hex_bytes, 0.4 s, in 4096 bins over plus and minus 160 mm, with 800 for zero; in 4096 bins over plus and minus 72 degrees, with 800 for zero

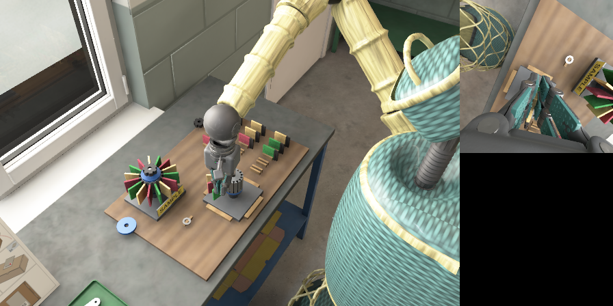R -19 877 710, -1 100 0, -92 -1 39, 6. Camera 1046, 0 73 69, 100 0 0

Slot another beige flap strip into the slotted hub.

828804878803807800FFF
